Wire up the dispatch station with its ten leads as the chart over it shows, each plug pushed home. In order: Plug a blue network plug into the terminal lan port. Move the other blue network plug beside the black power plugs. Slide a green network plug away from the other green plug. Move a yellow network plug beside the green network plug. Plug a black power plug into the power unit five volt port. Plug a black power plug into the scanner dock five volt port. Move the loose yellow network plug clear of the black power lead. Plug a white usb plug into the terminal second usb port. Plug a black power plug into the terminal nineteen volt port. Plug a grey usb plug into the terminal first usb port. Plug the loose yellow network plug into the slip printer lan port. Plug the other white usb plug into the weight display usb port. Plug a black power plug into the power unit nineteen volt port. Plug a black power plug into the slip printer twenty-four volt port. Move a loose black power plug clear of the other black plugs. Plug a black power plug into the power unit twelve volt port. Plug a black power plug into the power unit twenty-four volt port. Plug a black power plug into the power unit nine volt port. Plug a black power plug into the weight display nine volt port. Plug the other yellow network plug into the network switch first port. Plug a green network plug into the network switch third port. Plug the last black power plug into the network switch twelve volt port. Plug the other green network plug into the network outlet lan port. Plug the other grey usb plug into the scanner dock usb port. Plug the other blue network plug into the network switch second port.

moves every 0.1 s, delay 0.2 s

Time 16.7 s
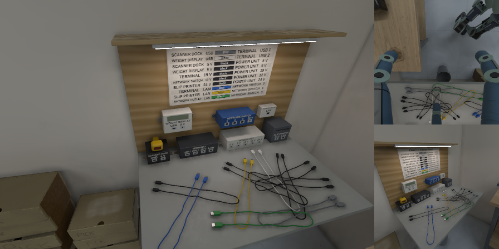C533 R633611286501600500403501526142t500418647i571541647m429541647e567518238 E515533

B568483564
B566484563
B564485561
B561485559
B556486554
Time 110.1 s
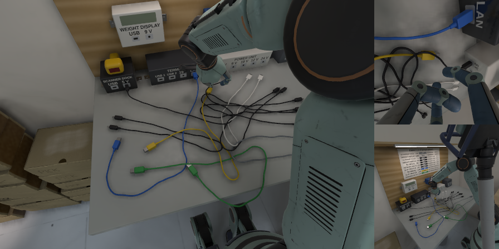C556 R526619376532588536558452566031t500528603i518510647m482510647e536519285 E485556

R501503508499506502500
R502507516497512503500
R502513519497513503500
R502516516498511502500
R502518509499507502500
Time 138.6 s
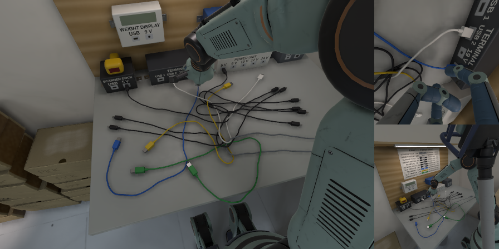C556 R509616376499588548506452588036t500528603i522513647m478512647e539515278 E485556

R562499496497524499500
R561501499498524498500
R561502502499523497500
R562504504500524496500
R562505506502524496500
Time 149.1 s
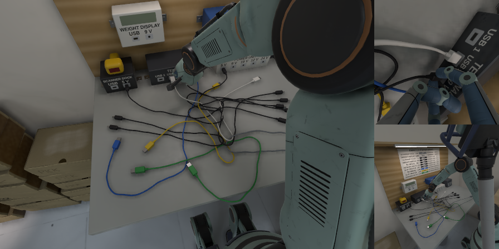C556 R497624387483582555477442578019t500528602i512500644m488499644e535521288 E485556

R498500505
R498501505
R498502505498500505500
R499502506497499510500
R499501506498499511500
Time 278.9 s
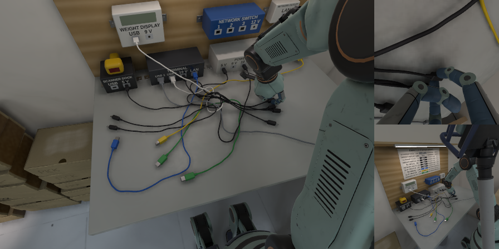C556 R578629364545588516583452529018t500528602i512502645m488502645e547518287 E485556

R537485525501505499500
R539488526501505499500
R539492526501504499500
R539495525
R537498524
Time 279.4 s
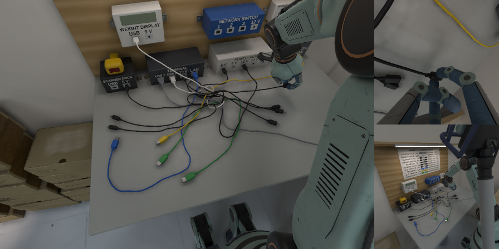C556 R593618375547587513585451522018t500528602i512501645m489501645e552521291 E485556

R536499522501498499500
R531500519
R522500514
R512500508500499499500
hold
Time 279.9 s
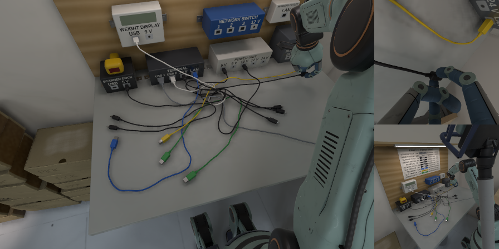C556 R612616387548587513584451521018t500528602i512500645m489500644e560529301 E485556

hold
hold
hold
hold
hold
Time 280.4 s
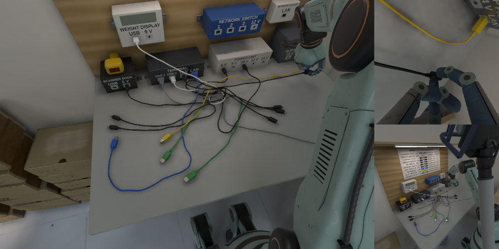C556 R615616389548587514584450522018t500528602i512500645m489500644e561530303 E485556

hold
hold
hold
hold
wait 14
R511500505500499500500
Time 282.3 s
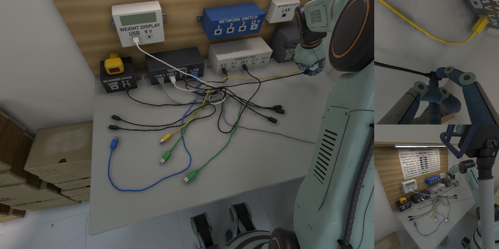C556 R615616389548586514584450522018t500528602i512500645m489500644e561530303 E485556

R522501511501497499500
R532502518500494499500
R536501522499489500500
R527499521497482503500
R512497516496476504500
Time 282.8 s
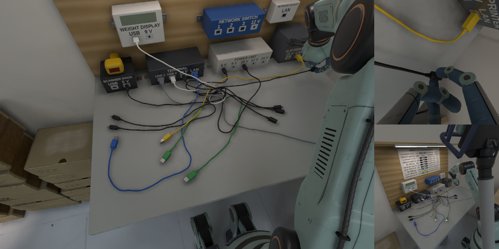C556 R626617395548586516582449528018t500528602i512500645m489500644e565534306 E485556

R501495511496473504500
R496496509497472505500
R494497509498472505500
R493498508499472504500
R493498508500472503500
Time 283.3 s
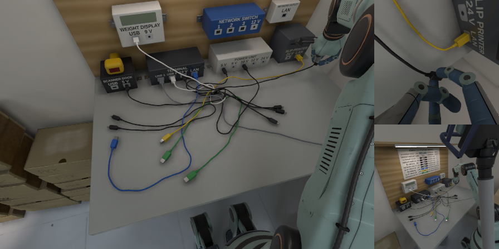C556 R629615403531591528564458565018t500528602i512501645m489500644e573538309 E485556

R493498508501472502500
R493499508502472502500
R493500509503471502500
R494500508505472501500
R494501508506473500500
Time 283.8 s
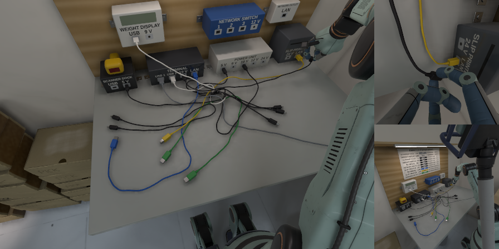C556 R625615407509591539525460588018t500528602i512501645m489500644e577539308 E485556

R494501508507474499500
R494501507507476499500
R495501506506482499500
R497501504504488500500
R499501502502494500500
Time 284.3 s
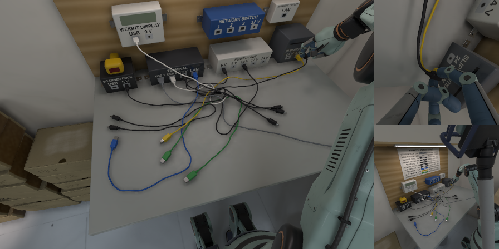C556 R621615412489587549483450585018t500528602i512501645m489499644e582543309 E485556

R500500500501498500500
hold
hold
R496507501499496500500
R491515501499492500500
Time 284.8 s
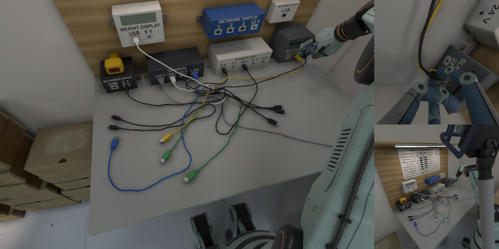C556 R620615412485585550476448582018t500528602i512501645m489499644e583544309 E485556

R488519502499490500500
R488519502499490499500
R490513506499493499500
R492507509
hold
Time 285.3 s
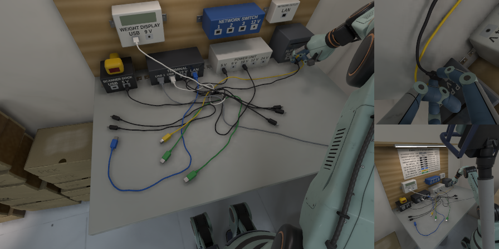C556 R615623413479586546464450578018t500528602i512501645m489499644e584548312 E485556

R500500502
hold
R500500500
hold
hold
R499499500499500500500
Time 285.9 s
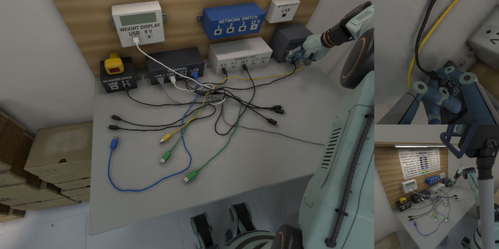C556 R613624415479587545463450578018t500528602i512501645m489499644e584550314 E485556

hold
hold
R499500501
R499500502
R499500503
R499500503
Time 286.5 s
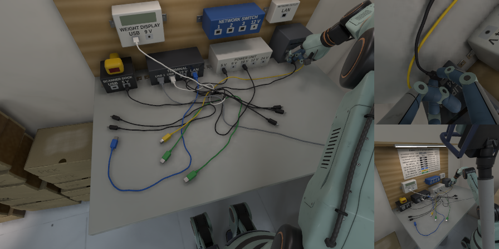C556 R613624416479587545463451579018t500528602i512501645m489499644e583551314 E485556

R499500503
R500500503
R499500503500502500500
R499500502500507500500
R499500501500512500500
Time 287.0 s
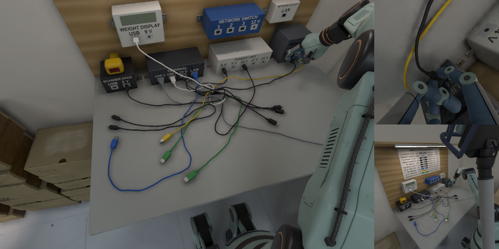C556 R613624417479587545463451579018t500528602i512501645m489499644e584552315 E485556

R499500501500514500500
R499500501500513500500
R500500501500506500500
R500500502500499500500
R501500502500497500500
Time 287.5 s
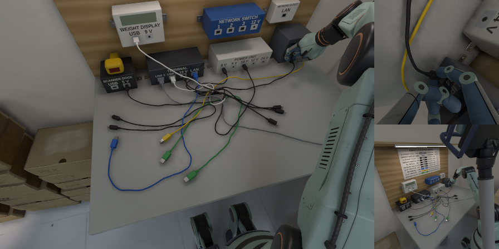C556 R612624418487587548479451584018t500528602i513500645m490498644e580548314 E485556

hold
hold
hold
hold
hold
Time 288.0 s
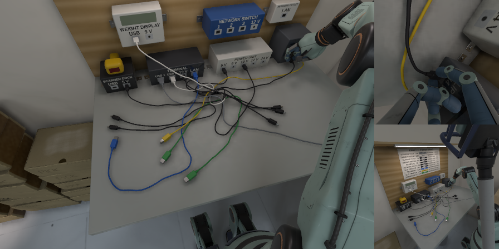C556 R612624418486587547477451584018t500528602i513499645m490498644e580548314 E485556

R502501503498500507500
R503501504497500512500
R501502505499500503500
R498501505503500490500
R495501506505500483500
R496501506504501484500
